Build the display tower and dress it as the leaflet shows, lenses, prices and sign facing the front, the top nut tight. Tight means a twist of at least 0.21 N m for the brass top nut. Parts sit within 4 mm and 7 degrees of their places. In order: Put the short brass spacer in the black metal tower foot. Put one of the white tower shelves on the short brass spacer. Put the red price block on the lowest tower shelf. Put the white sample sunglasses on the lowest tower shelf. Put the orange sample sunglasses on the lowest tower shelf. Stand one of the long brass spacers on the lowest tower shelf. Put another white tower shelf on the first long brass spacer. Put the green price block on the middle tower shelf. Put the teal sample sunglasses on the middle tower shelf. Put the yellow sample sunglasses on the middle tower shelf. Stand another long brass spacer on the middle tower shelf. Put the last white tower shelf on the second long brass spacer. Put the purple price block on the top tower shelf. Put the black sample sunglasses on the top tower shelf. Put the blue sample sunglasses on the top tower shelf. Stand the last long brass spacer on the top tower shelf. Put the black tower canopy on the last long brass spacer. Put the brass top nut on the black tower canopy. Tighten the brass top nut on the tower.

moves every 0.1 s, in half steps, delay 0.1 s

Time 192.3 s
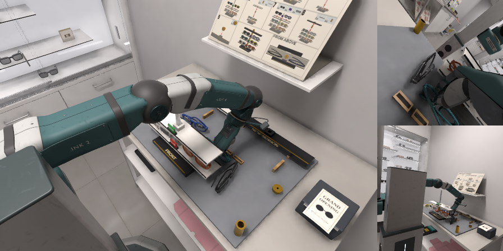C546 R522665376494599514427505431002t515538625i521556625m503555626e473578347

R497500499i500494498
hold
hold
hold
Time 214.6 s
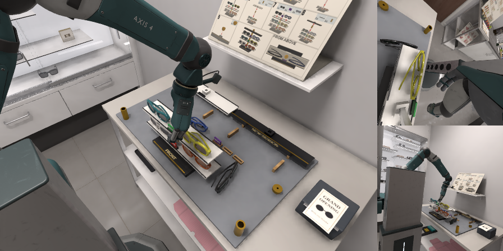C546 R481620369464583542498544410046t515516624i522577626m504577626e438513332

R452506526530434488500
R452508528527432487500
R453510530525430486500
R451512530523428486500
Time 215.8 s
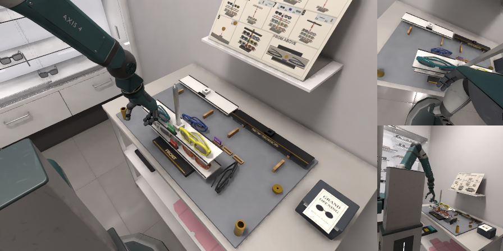C546 R448631389452588497583547531046t515516624i522577626m504577626e417504331

R444522547513424475500
R446524553512424473500
R448524561514424470500
R450526567514426470500
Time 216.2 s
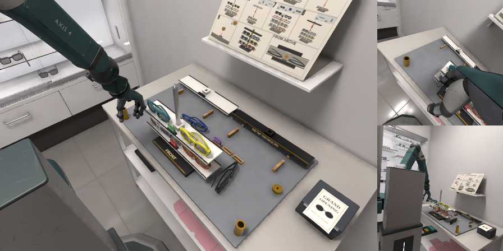C546 R438636399477596484558527576046t515516624i522577626m504577626e414505336

R451528568515428468500
R451530570516428465500
R452530572516430463500
R450532573517430461500
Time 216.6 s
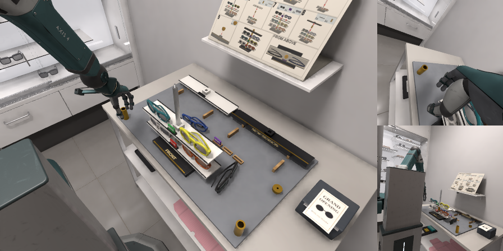C546 R430642413510599490513509599046t515516624i522577626m504577626e411510346

R449536575518432458500
R450536573520438458500
R456532567519446460500
R464526551515460470500
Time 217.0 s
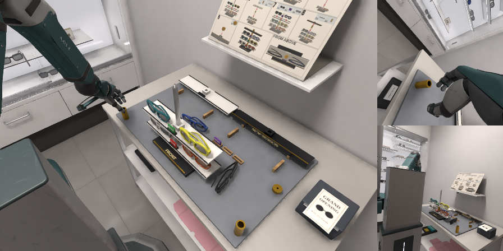C546 R421649430540591514467500594046t516516624i522577626m504577626e408518359

R473520534510474480500
R483512520506484487500
R492506509
R497502503502498499500
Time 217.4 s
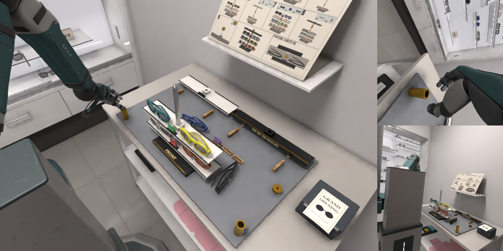C546 R417652437549583528450500587046t516516624i522577626m504577626e405524366

hold
hold
R499514503500500500500
R501530502
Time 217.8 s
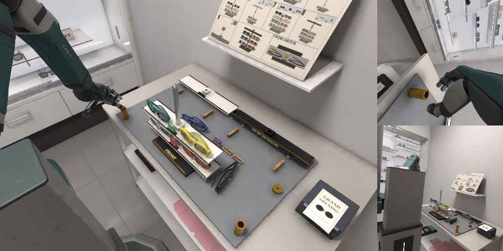C546 R417652437549583528450500587046t516516624i522577626m504577626e405524366

R501540502
R500542500t500502500i499499500m500499500
R499536498t500507499i499496499m500497499
R500526500t500503500i500497500
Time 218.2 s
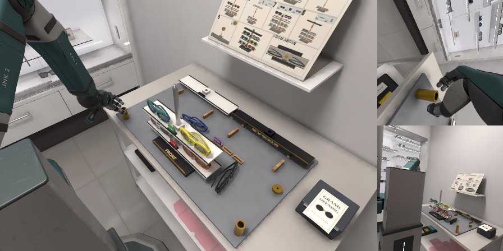C546 R417661437549583528450500587045t516517624i521577626m504577626e406530372

R498512501t500507499i500495499m500497499
Rt500499500i500501500m500501500
R499500498i500501500m500500501
Rt499502501i500497501m500496501
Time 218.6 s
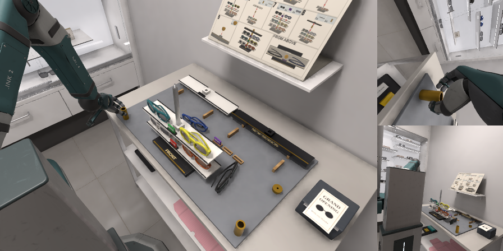C546 R417663437549583528450500587037t516522624i521573625m504574625e406533374

Ri500496500
Rt500504500i500495500m500494500
Rt500505500i500494500m500494500
Rt500505500m500494500
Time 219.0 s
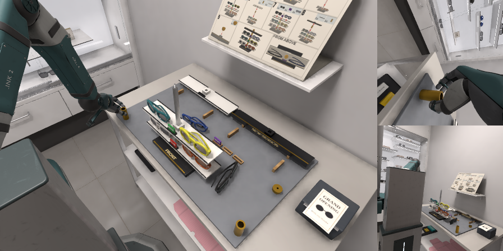C546 R417663437549583528450500587030t515524625i521569625m504569626e406533374

Ri500495500m500494500
Rt500499500i500494500m500494500
Rt500499500i500494500m500499500
Rt500505499i500498499m500498499
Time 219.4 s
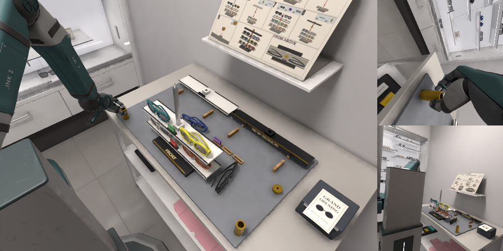C546 R417663437549583528450500587023t515526625i521563626m504563626e406533374

Rt501515497i500495498m500497498
Rt501518495i500493497m500495498
hold
Rt501515496i499491497m500493498
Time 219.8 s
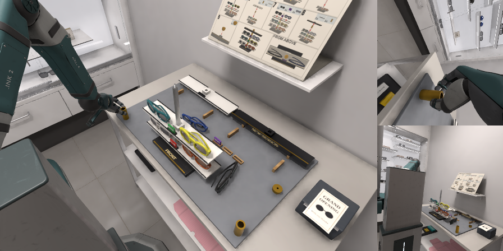C546 R417663437549583528450500587020t515528624i522563625m504563626e406533374

hold
hold
R500480500
R502458499
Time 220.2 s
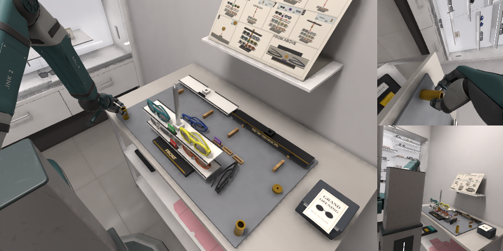C546 R417663437549583528450500587019t515528624i521563625m504563626e406533374

R512434492500502500500
R527418479500506500500t501516496i499490497
R542408468500510500500t501518495i499489497m501493497
R552404460500512500500t501520494i499488496m501492496
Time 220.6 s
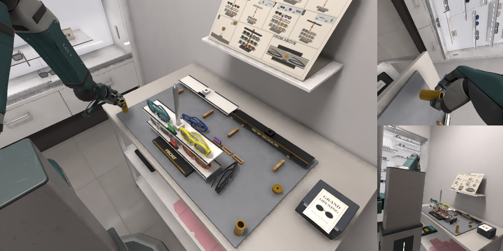C546 R421648434550582527453500588019t515528625i521563625m504563626e406523365

R560406458500516500500i500487495
R565408454500516500500i500487496
R569410453500518500500
R571410452500518500500
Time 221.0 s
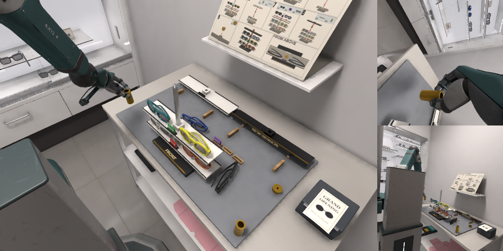C546 R433628425552583522463499593019t515529625i522562625m504562625e408509345

R570412450499518498500
R572412449499520498500
R575414451498520501500
R576414450498522501500
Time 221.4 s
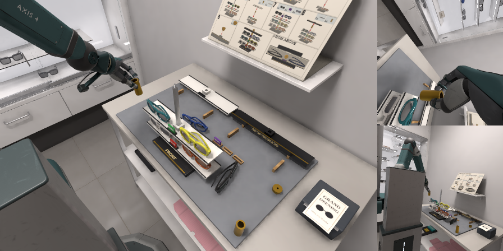C546 R447609414555583514476499597019t515528625i522562625m504563625e405501325

R576414450500522500500
R578416450499522498500
R580418447499522498500
R583424446499524498500
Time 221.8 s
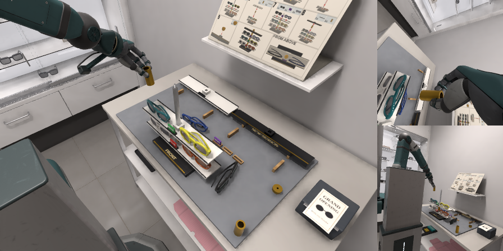C546 R462591403556583506491499600019t515528625i522562625m504563625e400498310

R585434443499524498500
R583448444497524499500
R567468453497518499500
R546484468499512498500
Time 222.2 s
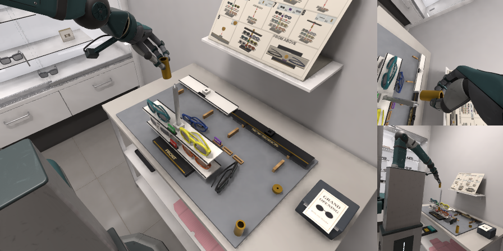C546 R478579392556583496508500600019t515528625i522562625m504563625e396498304

R527492481499508498500
R513496489
hold
hold
